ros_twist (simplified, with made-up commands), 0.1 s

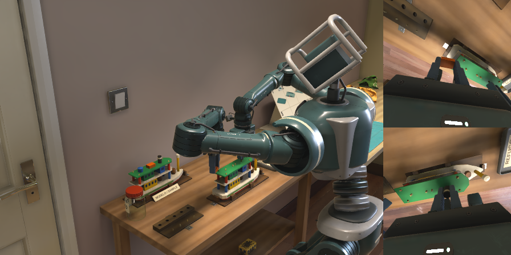R 357 40 144, 1 0 -100, 0 -100 0, 15. L 357 209 152, 0 0 -100, 32 -95 0, 31. Base. Camera -479 1213 817, 64 -68 -36, -73 -68 -2

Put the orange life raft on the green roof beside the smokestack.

right_twist: {linear: {x: 0.000, y: -0.001, z: -0.048}, angular: {x: 0.00, y: 0.00, z: 0.00}}
right_gripper: {position: 0.000}
left_twist: {linear: {x: 0.000, y: 0.000, z: 0.000}, angular: {x: 0.00, y: 0.00, z: 0.00}}
left_gripper: {position: 0.000}
cmd_vel: {linear: {x: 0.000, y: 0.000}, angular: {z: 0.00}}
